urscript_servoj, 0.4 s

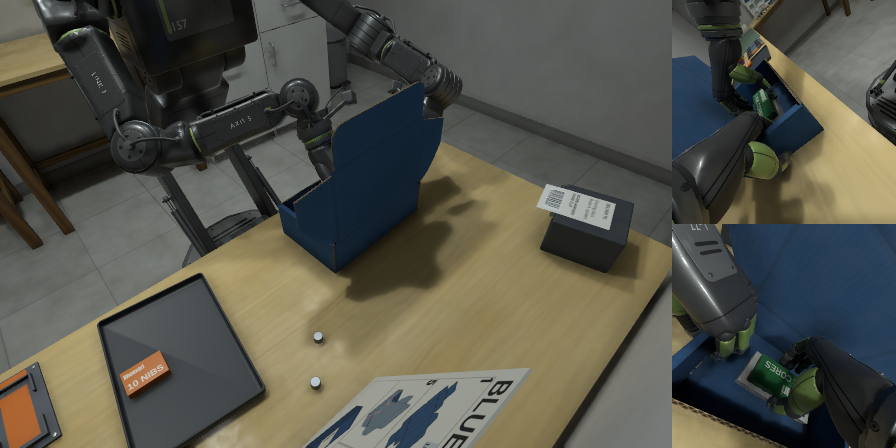R joints 47 8 -57 85 13 -85 55, 553 -3 822, 0 -1 -100, 100 -1 0, 53, tips 15 12 125, 21 80 126, 4 80 125, -13 79 122, -28 79 110. L joints 54 24 -49 59 87 -78 -75, 549 122 800, 2 -4 -100, 7 100 -4, 3, tips 17 -46 121, 21 -64 125, 4 -64 124, -13 -63 121, -27 -63 109. Torso joints 403. Base. Camera 965 -392 1327, -55 47 -70, 68 73 -5
servoj([0.8274, 0.1463, -0.9895, 1.4916, 0.2220, -1.4877, 0.9577]) # right
rq_move(115) # right
set_thumb([0.015, 0.012, 0.125]) # right
set_index([0.021, 0.080, 0.126]) # right
set_middle([0.004, 0.080, 0.125]) # right
set_ring([-0.013, 0.079, 0.122]) # right
set_little([-0.028, 0.079, 0.110]) # right
servoj([0.9425, 0.4139, -0.8555, 1.0345, 1.5234, -1.3625, -1.3101]) # left
rq_move(247) # left
set_thumb([0.017, -0.046, 0.121]) # left
set_index([0.021, -0.064, 0.125]) # left
set_middle([0.004, -0.064, 0.124]) # left
set_ring([-0.013, -0.063, 0.121]) # left
set_little([-0.027, -0.063, 0.109]) # left
set_torso([0.403])
set_base([0.000, 0.000, 0.0000])

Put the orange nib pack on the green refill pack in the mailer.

servoj([0.8415, 0.1472, -0.9746, 1.5146, 0.2375, -1.5182, 0.9506]) # right
rq_move(106) # right
set_thumb([0.015, 0.011, 0.125]) # right
set_index([0.021, 0.082, 0.126]) # right
set_middle([0.004, 0.083, 0.125]) # right
set_ring([-0.013, 0.083, 0.122]) # right
set_little([-0.027, 0.085, 0.109]) # right
servoj([0.9421, 0.4150, -0.8558, 1.0378, 1.5219, -1.3610, -1.3078]) # left
rq_move(255) # left
set_thumb([0.019, -0.074, 0.104]) # left
set_index([0.020, -0.043, 0.116]) # left
set_middle([0.004, -0.055, 0.120]) # left
set_ring([-0.012, -0.058, 0.119]) # left
set_little([-0.027, -0.062, 0.109]) # left
set_base([0.000, 0.000, -0.0003])
